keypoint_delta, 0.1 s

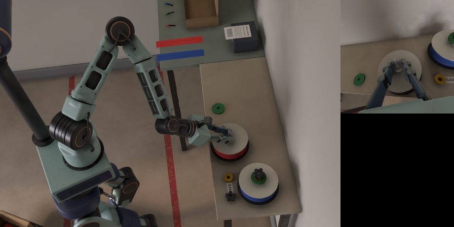R 46 1446 903, 73 65 21, 27 0 -96, 27. Camera 2346, -10 81 57, 99 12 0

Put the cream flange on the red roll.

R500500500494500520505500479
